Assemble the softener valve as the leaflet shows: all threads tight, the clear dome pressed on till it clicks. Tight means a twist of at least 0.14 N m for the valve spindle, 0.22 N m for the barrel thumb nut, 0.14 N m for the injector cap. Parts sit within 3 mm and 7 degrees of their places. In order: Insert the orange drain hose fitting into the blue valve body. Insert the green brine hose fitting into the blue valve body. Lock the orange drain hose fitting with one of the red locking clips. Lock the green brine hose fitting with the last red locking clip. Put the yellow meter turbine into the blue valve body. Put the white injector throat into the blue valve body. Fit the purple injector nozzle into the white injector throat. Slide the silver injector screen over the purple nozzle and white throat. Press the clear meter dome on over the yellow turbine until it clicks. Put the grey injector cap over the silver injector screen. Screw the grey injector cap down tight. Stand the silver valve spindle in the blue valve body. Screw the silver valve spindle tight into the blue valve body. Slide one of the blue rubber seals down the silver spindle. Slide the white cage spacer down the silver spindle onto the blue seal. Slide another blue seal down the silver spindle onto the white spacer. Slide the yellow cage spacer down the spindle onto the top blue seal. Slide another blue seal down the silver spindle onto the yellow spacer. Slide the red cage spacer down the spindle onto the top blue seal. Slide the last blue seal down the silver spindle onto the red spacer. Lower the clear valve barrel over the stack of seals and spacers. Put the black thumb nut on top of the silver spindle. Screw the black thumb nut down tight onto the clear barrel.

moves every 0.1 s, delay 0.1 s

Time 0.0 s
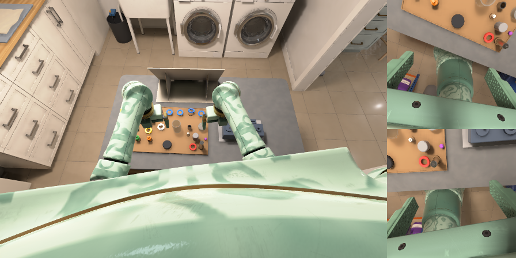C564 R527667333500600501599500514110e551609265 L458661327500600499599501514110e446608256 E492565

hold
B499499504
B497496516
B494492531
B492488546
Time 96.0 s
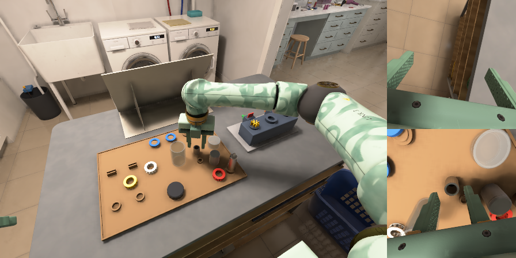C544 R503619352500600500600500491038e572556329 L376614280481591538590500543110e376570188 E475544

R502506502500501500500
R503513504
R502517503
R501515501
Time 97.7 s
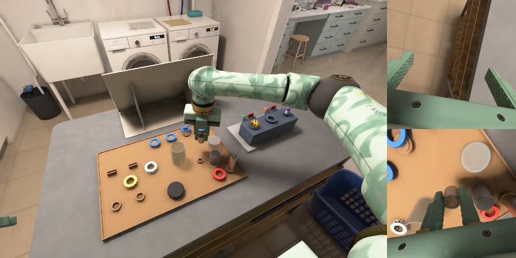C544 R509610355500600501600500490023e578551329 L377614281482591538590500543110e377570188 E475544

R557472521500499500500
R558474521
R559477521
R560481522
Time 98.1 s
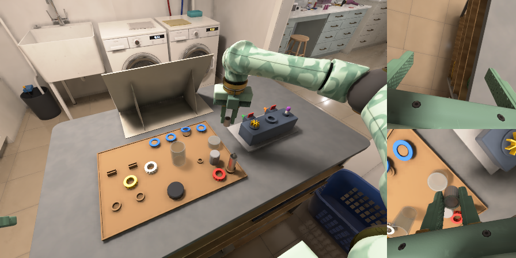C544 R532598364499600501600501491023e593545323 L376614281482591538590500543110e377570188 E475544

R561486523500499499500
R561492523
R562497523
R563502523
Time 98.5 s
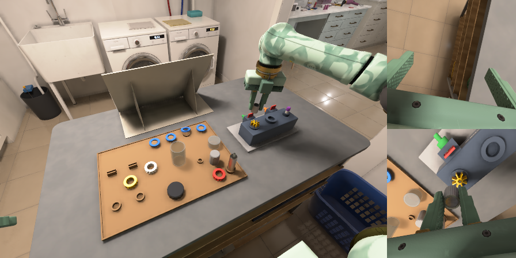C544 R558592374500600500600500492023e603543317 L376614281481591538590500543110e376570188 E475544

R562505523
R558507521501499499500
R552506519
R540505514
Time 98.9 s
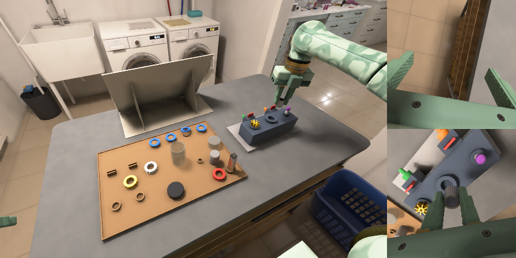C544 R583594384499600499600501493023e606544315 L376614280481591538590500543110e376570188 E475544

R526503510
R512502505
hold
hold
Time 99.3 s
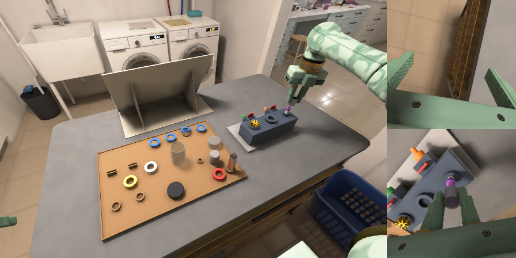C544 R595596388500600500600500493023e605544316 L376614280481591538590500543110e376570188 E475544

hold
hold
R500501501
R499503502
R499505502500499501500
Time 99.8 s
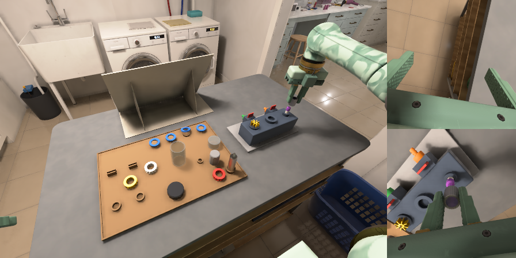C544 R595596388500600500600500493023e604545316 L376614281481591538590500543110e376570188 E475544

R500505501501499501500
R500505501
R500504501
R500505501
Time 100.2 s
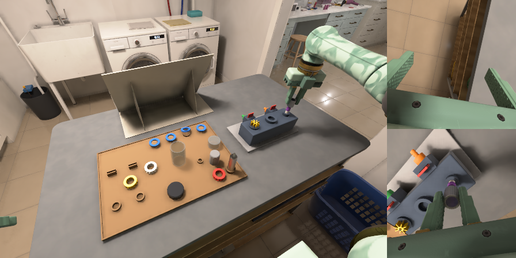C544 R594598389499600501600501494023e604546317 L376614281481591538590500543110e376570188 E475544

R500505500
R500505499
R500505499
R500505500
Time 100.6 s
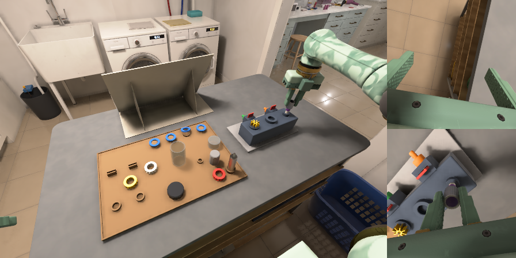C544 R594600389499600501600501494023e604546317 L376614280481591538590500543110e376570188 E475544

R500505500
R500505500
R500505499
R500505499
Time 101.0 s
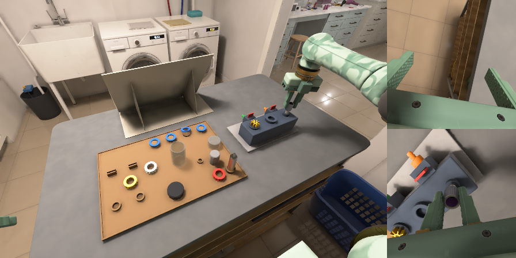C544 R594603389499600501600501494023e603547317 L376614280481591538590500543110e376570188 E475544

R500505500
R501505500
R500505500
R500505499
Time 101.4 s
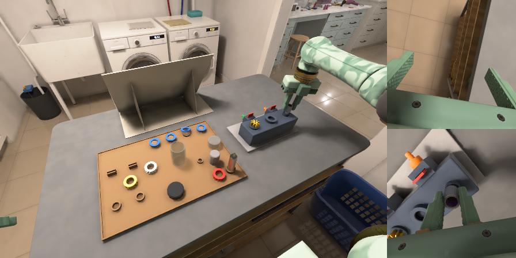C544 R594605389499600501600501494023e603548317 L376614280481591538590500543110e376570188 E475544

R500504499
hold
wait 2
R500500500
hold
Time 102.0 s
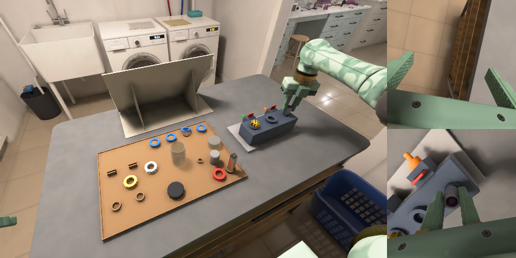C544 R594606390499600501600501494023e603549317 L376614281481591538590500543110e377570188 E475544

hold
hold
R501500500500500500515
R501501499
R500502499
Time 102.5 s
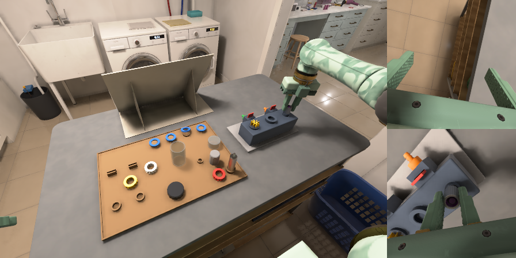C544 R594606390499600501600501494031e603549317 L377614281481591538590500543110e376570188 E475544

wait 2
R500499500
hold
R500498500
hold
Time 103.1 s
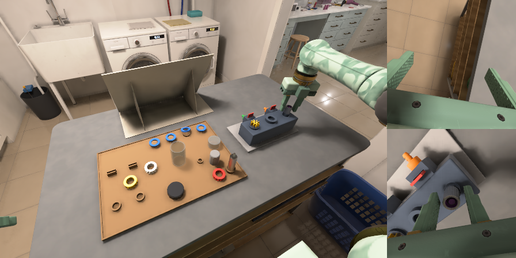C544 R594607389499600501600501494038e603549317 L376614280481591538590500543110e376570188 E475544

hold
R499499500
hold
hold
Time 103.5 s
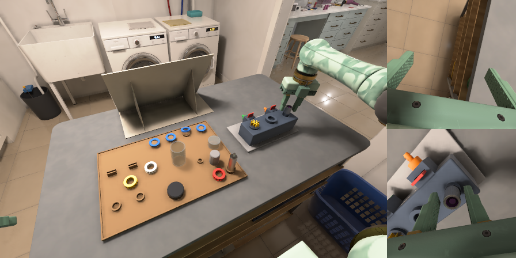C544 R594607390499600501600501494038e603549317 L376614280481591538590500543110e376570188 E475544

hold
R500495499
R500486499
R497475499500501500500
R491463497500502500500
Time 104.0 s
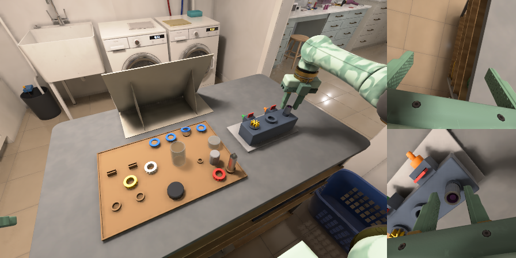C544 R594603389499600501600501494038e603548317 L376614280481591538590500543110e376570188 E475544

R478462492500506500524
R461473485499511500500
R446488480499515500500
R439497478499517500500
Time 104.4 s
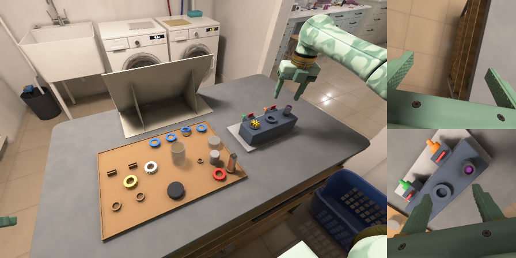C544 R582590385500600501598501483062e605543316 L376614281481591538590500543110e376570188 E475544

R438503478499517501500
R439510478499517501500
R441518478499517500500
R443526479499516500500
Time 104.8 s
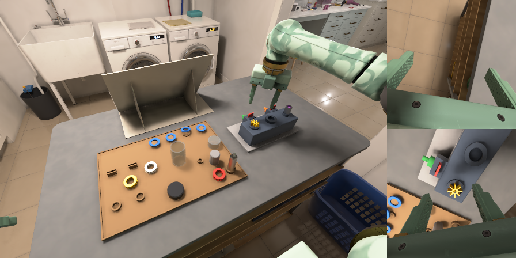C544 R557592376500600501591500459062e603543318 L376614281481591538590500543110e376570188 E475544

R445532479499515501500
R448535480499514501500
R451536481499514501500e474511513
R454535483500513500500
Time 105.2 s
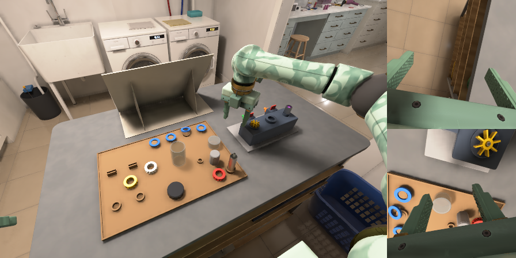C544 R535606368500600500580500440062e594548323 L377614280481591538590500543110e376570188 E475544

R461530486500511500500
R473521489500507501500
R484512493500504501500
R493505496
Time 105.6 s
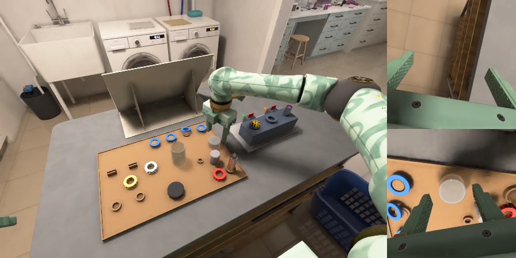C544 R521617362500600500571500430062e584552327 L377614280481591538590500543110e377570188 E475544

R498501499
hold
hold
R502508500501501500500
R502516499
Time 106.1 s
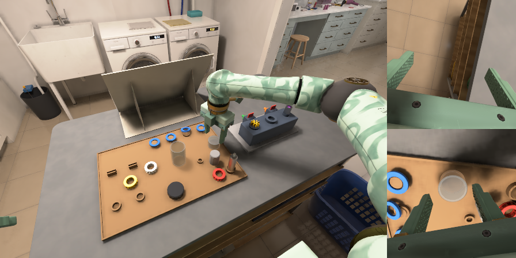C544 R519618362500600500571500429062e583553327 L376614280481591538590500543110e376570188 E475544

R502519499
R501516500
R501509500
R500503499
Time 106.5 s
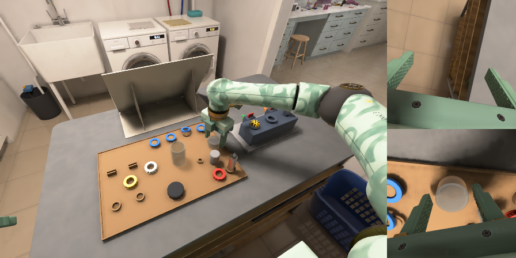C544 R520625362500600500570500428062e582556327 L377614280481591538590500543110e376570188 E475544

hold
hold
R500500500500500500478
hold
hold
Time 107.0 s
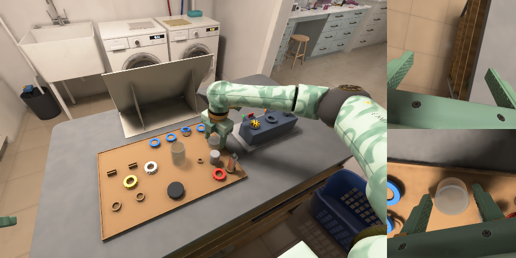C544 R520626362500600500570500428062e582557327 L376614280481591538590500543110e377570188 E475544

hold
R500495499
R500488499500500500492
R500478500
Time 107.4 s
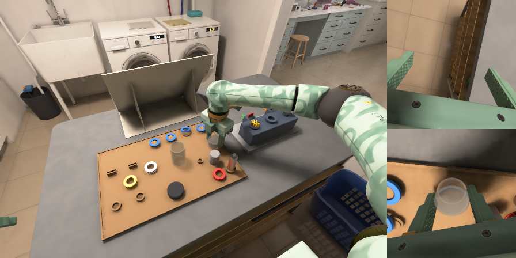C544 R520624362500600500570500428047e582556326 L377614280481591538590500543110e377570188 E475544

R501467500
R506461501
R517460503500499500500
R531466506
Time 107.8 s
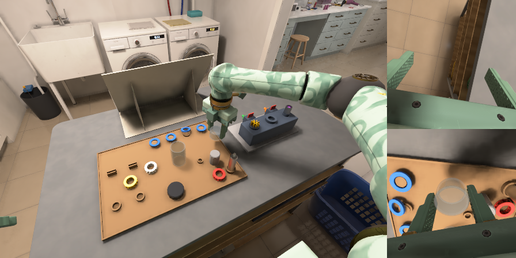C544 R522611362500600501570501429047e585551327 L377614281481591538590500543110e377570188 E475544

R545475509499499500500
R554483511499499500500
R557486513500499500500
R554489511500498500500
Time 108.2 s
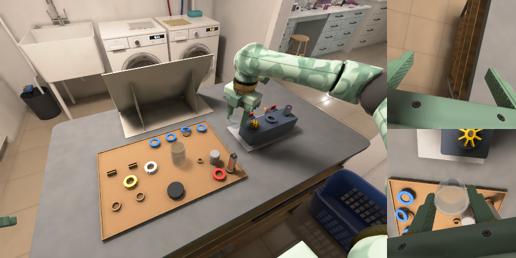C544 R541601366499600500571501430047e596545322 L376614280481591538590500543110e376570188 E475544

R547493510
R534501507
R517510504500500499500
R504511501
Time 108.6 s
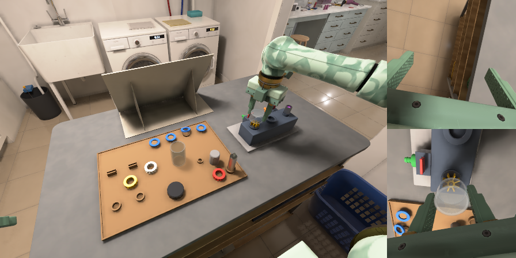C544 R558600370499600500572500431047e605544315 L376614281481591538590500543110e376570188 E475544

R500506500
R500501499
hold
hold
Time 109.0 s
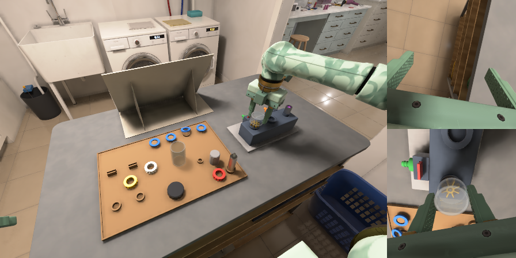C544 R558602370500600500572500431047e606545315 L376614280481591538590500543110e376570188 E475544

R500500500
R500502500
R500504501500499501500
R500505501
R500505500500500501500
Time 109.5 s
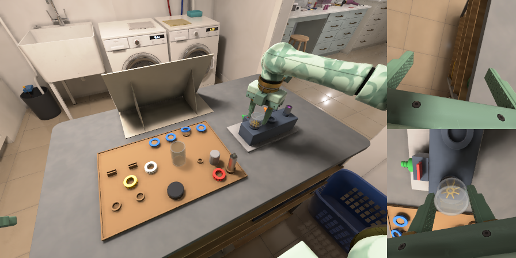C544 R558603371499600500573500431047e606545315 L376614281481591538590500543110e376570188 E475544

R500505500
R501505500
R501505500
R500505500
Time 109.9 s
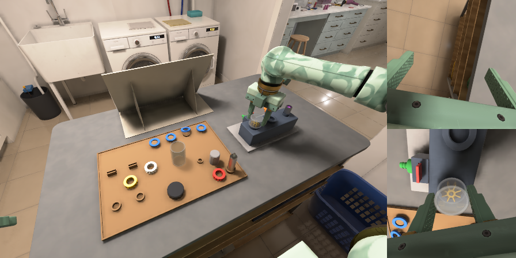C544 R558606371499600500573501431047e606546315 L376614281481591538590500543110e376570188 E475544

R500505500
R500505499
R500505499
R500505500
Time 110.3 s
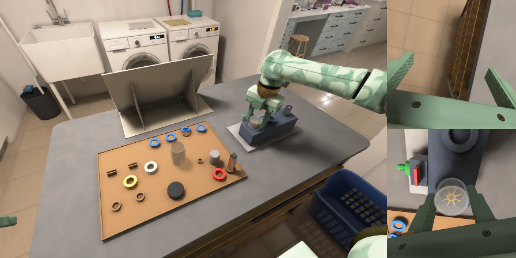C544 R558608371499600500573501431047e605547315 L377614280481591538590500543110e376570188 E475544

R500504500
R500504499
hold
hold
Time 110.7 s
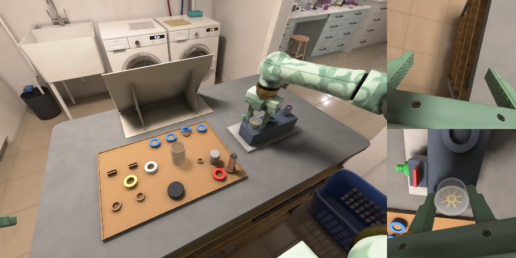C544 R558609371499600500573501431047e605548316 L377614281481591538590500543110e377570188 E475544

hold
R500502499
R500501499
R500499499
R500498499
R500497499
hold
hold
R500499499500500500500
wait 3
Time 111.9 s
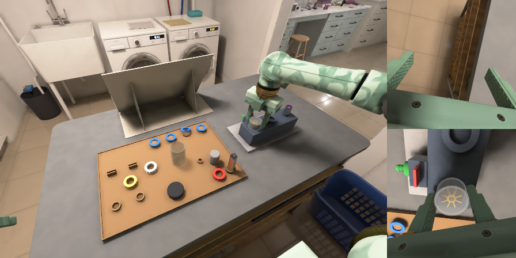C544 R558609371499600500573500431047e605547315 L376614280481591538590500543110e376570188 E475544

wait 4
R500499499500500500515
hold
R500498500500500501500
hold
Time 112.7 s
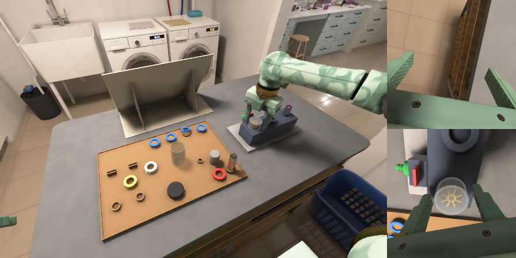C544 R558609371499600500573500431062e605547316 L376614281481591538590500543110e376570188 E475544

hold
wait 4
R500501499
R500499499
R500491500
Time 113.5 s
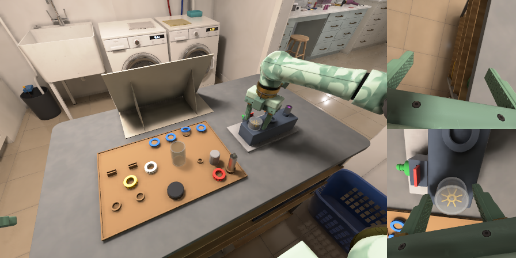C544 R558609371499600500573501431062e605547315 L376614280481591538590500543110e376570188 E475544

R499480499500499500500
R495469496500496500500
R489467491500492500488
R475483481500482500500
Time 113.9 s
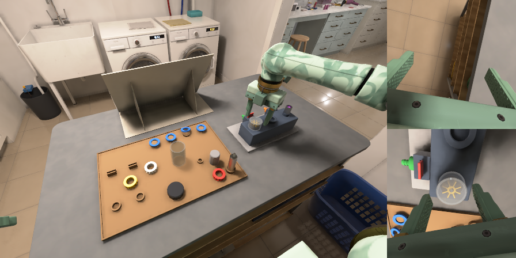C544 R557601370499600500574501433062e605545315 L376614280481591538590500543110e376570188 E475544

R463504472500472500500
R457517468500468499500
R456522467500467499500
R456523467500467500500
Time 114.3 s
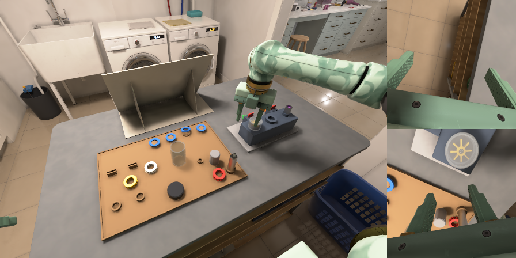C544 R544600360499600500593501463050e603546317 L376614280481591538590500543110e376570188 E475544

R458522468499468500500
R462520471499472500500
R468517475500476500500
R477512482500483501500
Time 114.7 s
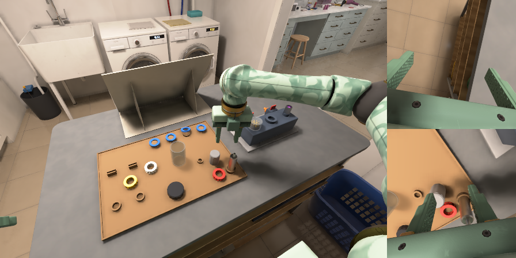C544 R526609347500600500600500508050e594552322 L377614280481591538590500543110e377570188 E475544

R486507489500489501500
R494503495
hold
hold
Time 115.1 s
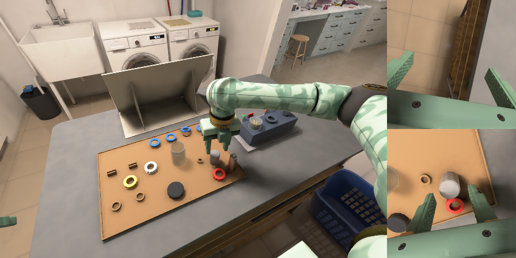C544 R519613342500600500597500526050e590555324 L377614281481591538590500543110e376570188 E475544

hold
hold
R499505500
R499511500
R499516500
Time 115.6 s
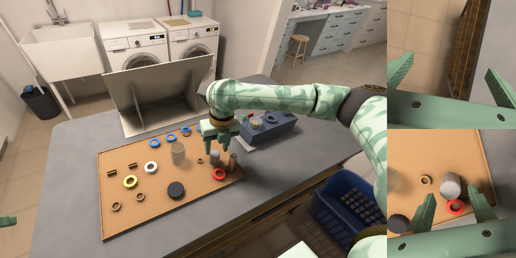C544 R519615342500600500597500525050e590555324 L376614281481591538590500543110e376570188 E475544

R499518501
R500516500
R500512500
hold
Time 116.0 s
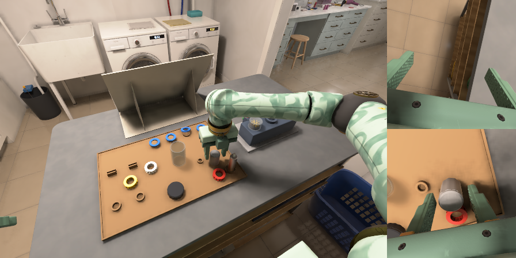C544 R519622342500600500597500525050e589558323 L377614280481591538590500543110e377570188 E475544

R500501499500500500477
hold
hold
hold
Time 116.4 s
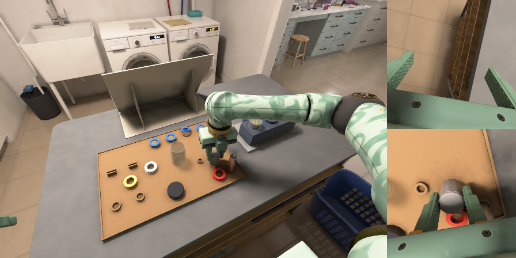C544 R519623342500600500597500525035e589559323 L376614280481591538590500543110e376570188 E475544

R500498500
R500492500
R502484501500499500500
R510475506500492500500
R519469511500484500500
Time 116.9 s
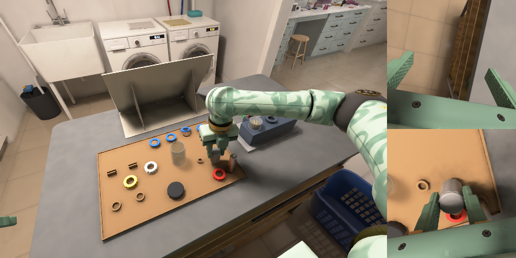C544 R520618343500600500596500527035e589558323 L377614280481591538590500543110e377570188 E475544

R532468518500475500500
R541468524500468500500
R545469527500465500500
R545469528500464500500
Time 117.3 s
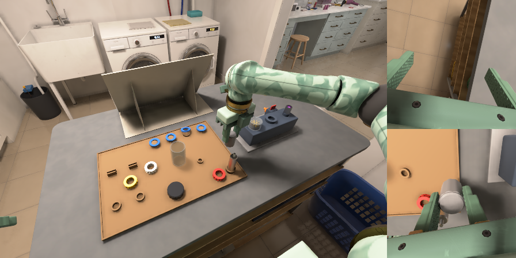C544 R533605351499600500579501562035e598551320 L376614281481591538590500543110e376570188 E475544

R547472529500463499500
R548476529501461499500
R549480529501460500500
R549485529501460500500
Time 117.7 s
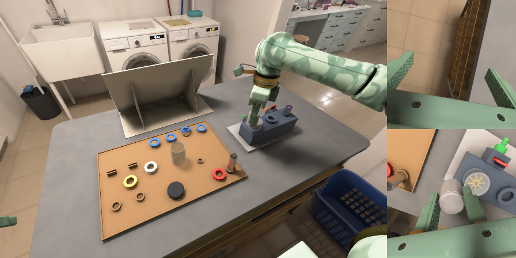C544 R553594364500600500535500594035e606547315 L376614280481591538590500543110e376570188 E475544

R550490530501461500500
R550495530501461499500
R550499530501460499500
R549502529501461499500
